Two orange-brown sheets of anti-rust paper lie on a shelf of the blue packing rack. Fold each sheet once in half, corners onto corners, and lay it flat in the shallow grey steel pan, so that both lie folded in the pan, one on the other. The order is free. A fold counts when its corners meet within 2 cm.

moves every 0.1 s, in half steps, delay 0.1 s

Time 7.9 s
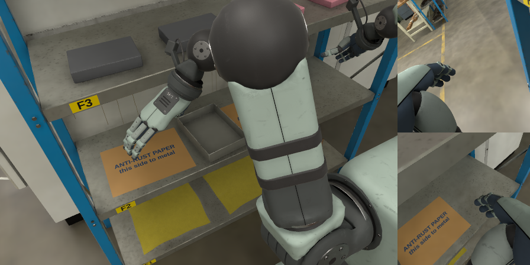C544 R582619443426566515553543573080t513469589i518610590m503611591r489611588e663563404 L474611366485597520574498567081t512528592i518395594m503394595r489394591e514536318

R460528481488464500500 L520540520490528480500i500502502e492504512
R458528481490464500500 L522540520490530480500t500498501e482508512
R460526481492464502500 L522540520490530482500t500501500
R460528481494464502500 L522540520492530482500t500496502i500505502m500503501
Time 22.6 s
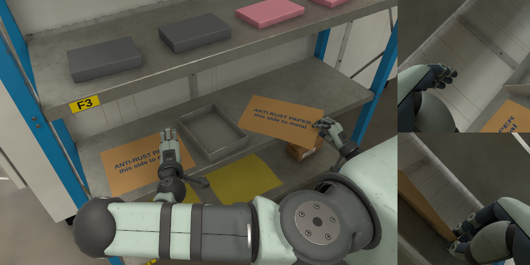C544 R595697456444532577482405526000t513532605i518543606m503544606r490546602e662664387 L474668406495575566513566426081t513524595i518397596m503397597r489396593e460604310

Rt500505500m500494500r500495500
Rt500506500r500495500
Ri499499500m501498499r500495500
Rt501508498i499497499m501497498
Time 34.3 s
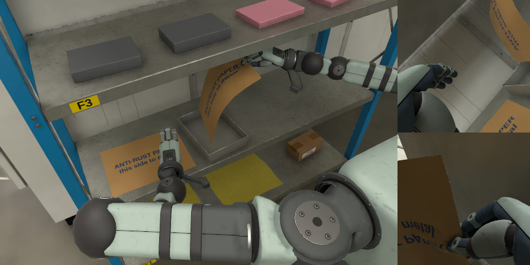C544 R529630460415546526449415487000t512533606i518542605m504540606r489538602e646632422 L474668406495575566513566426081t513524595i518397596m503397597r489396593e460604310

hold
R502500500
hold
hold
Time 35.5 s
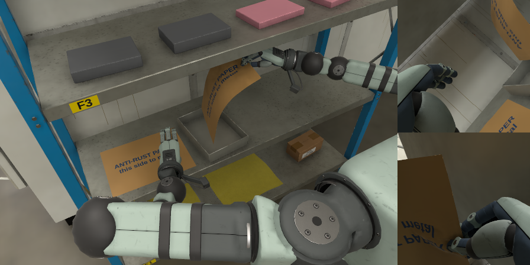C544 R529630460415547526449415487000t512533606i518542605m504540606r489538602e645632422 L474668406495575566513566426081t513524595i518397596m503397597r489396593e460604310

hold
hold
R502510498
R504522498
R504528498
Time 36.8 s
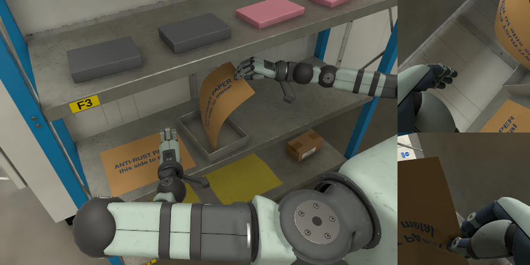C544 R521642458417552520445419481000t512533606i518542605m504540606r489538602e636632424 L474668406495575566513566426081t513524595i518397596m503397597r489396593e460604310

R438504483504484490500e430484509
R436504481504486490500e426480507
R436504479506488490500e428478503
R440506473506490490500e432482499
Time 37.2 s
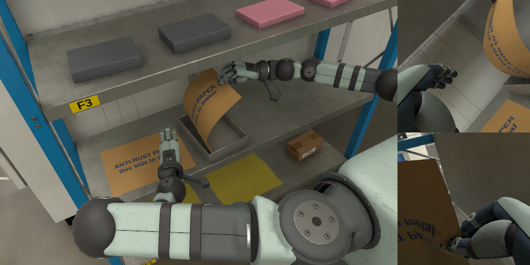C544 R507644454419558512441424471000t512533606i518542605m504540606r489538602e621629425 L474668406495575566513566426081t513524595i518397596m503397597r489396593e460604310

R444506471506492490500e440486493
R448508471504496490500
R454508471504498492500
R472504482502498494500
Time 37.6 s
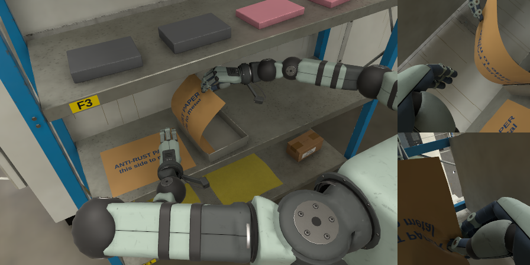C544 R494646447424564511437430465000t512533606i518542605m504540606r489538602e609626424 L474668406495575566513566426081t513524595i518397596m503397597r489396593e460604310

hold
hold
hold
R512534502506500494500
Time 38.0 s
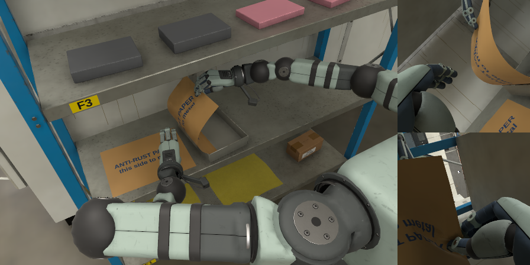C544 R492646447424564510437431464000t512533606i518542605m504540606r489538602e608625424 L474668406495575566513566426081t513524595i518397596m503397597r489396593e460604310

R522568508508500488500
R528576512506500490500
R530572514 L504498504498500500500
R530570516 L514500530488498494500
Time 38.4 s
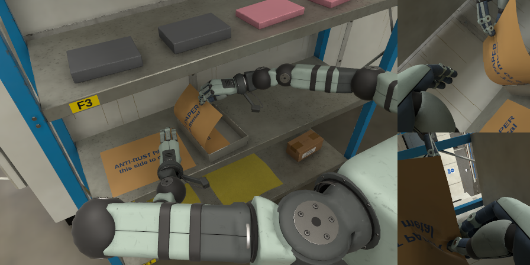C544 R498662449428569513433437461000t512533606i518543605m504540606r489538602e609629423 L474668407495575566513566426081t513524595i518397596m503397597r489396593e460604310

R532568516 L525500556478494488500
R532564516498502504500 L529500568474492488500
R536560518496502508500 L529500570472492488500
R538552518492500512500 L527500568472492486500
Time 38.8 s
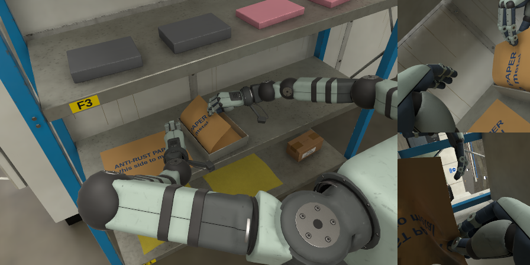C544 R504676454427567513434435463000t512533606i518543605m504540606r489538602e610636420 L479670420500586551522550416081t513524595i518397596m503397597r489396593e463596325

R538544520492500514500 L527498568472492486500
R540534521494500512500 L527500568472490486500
R536520518 L525500564474490488500
R524508510498500502500 L518500538484494492500
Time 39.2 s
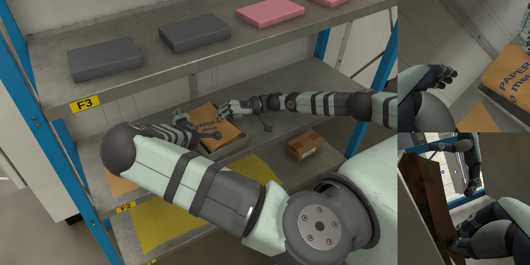C544 R511684458422561509440428466000t512533606i518543605m504540606r489538602e607642417 L484670433506593535531532410081t513524595i518397596m503397597r489396593e472589342

hold
hold
hold
R502498498
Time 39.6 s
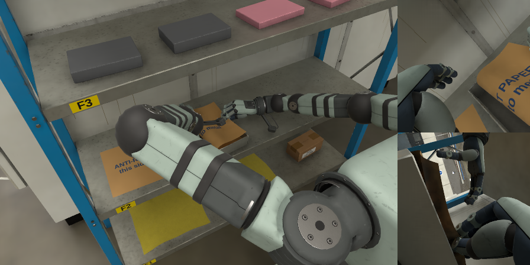C544 R513684459421561509440428466000t512533606i518543605m504540606r489538602e607642417 L486670436508595531533526410081t513524595i518397596m503397597r489396593e473588344

hold
L510502512496500498500
L524508536486498492500
L533520550480496486500
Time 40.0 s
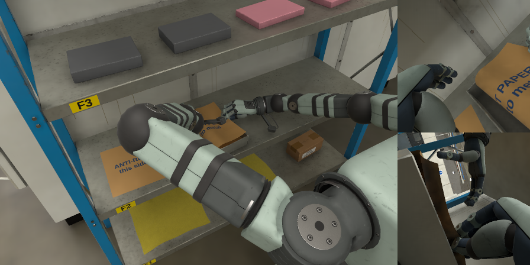C544 R513684459421561509440428466000t512533606i518543605m504540606r489538602e607642416 L489672441512596525535519408081t513524595i518397596m503397597r489396593e476589349

L533536546478496486500
L524542532482496488500e533540546
L512542516488496492500
Rt501505498i500497500m500499499r500501500 L502542502494498494500
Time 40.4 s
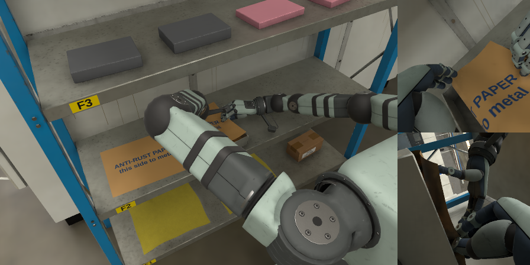C544 R513685459421561509440428466000t512533606i518543605m504540606r489538602e607642417 L493681447520597513539505408081t513524595i518397596m503397597r489396593e483596359

R502494498t501499499i500503501m499505500r499507500 L500540500496500496500
R502492498t500493499i500510500m500511500r500513501 L502536500
R502490498t500490499i500513500m500513499r499515500 L502528498
R502488498i500511500m500511500r501510500 L500522498
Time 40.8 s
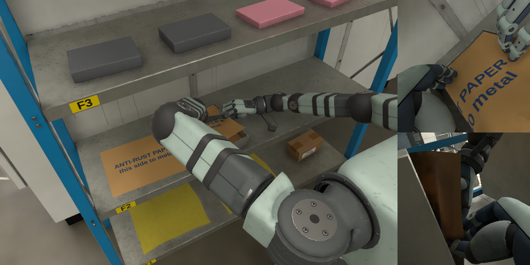C544 R513684459421561509440428466009t512528605i518550605m503549606r489550603e608642417 L494688447521597512539503408081t513524595i518397596m503396597r489396593e484601361

R502488496i500505500m500506500r501506500 L500518500
R510484498 L500518498
R524476502 L500518498
R544470509 L502516498
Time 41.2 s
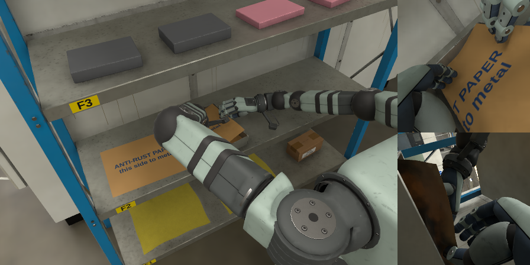C544 R515680459421561509440428466019t513523604i518555606m503555606r490555603e614640419 L493693447521597512539503408081t513524595i518397596m503396597r489396593e485604362

R558472511 L502514498
R550478509 L502512498
R524488502 L500510498
L500508498
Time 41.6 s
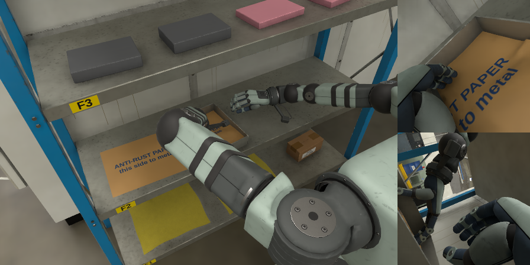C544 R524676461421561509440428467019t513523604i518555606m503555606r490555603e624638422 L494696447521597512539503408081t513525595i518397596m503396597r489396593e485606362

R500498498 L500506498
hold
hold
hold
R516496496494512500500t500497501i500504500m500504500r500504500e534514492 L500512498t499499501
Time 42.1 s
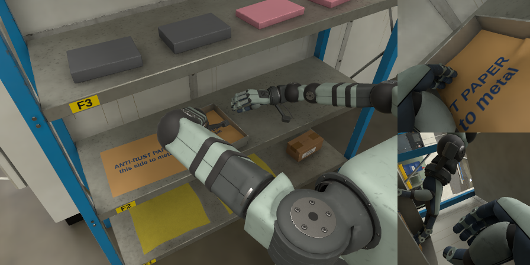C544 R524676461421561509440428466019t513523604i518555606m503555606r490555603e624638422 L494696447521597512539503408081t513525595i518397596m503396597r489396593e485606362

R534492492488526500500t500493501i500507500m500507500r500507500e574524487 L500518498
R546490491486530498500t500490500i500510500m500510500r500509500e584522483 L502518496
R542488491484530498500t500489500i500511500m500511500r500510500 L502514496t498498501
R540490493484530498500t500489500i500511500m500511500r500511499 L502492494
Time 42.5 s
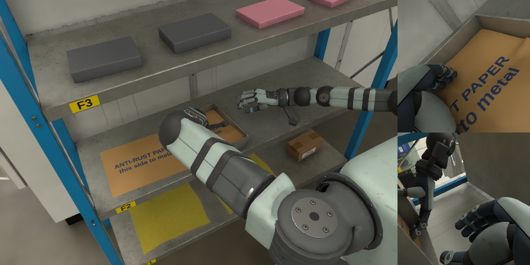C544 R533674460425564519434426487039t512514605i518565606m503565606r490565603e641642419 L493696448521597512539503408081t514525595i518397596m504396596r489396593e486607363

R540490493484530498500t500489500i500511500m500511500r500512499 L502466494t498497502
R540488491484530498500t500488500i500511500m500511500r500512500 L500446498t499498501
R542486489484530498500t500488500i500511500m500511500r500511500 L500438498i500503502m500502502r500502501
R540488489484530500500t500488499i500510499m500511499r500511500 L498450496500506500500t501496503i500506504m500506504r500505504
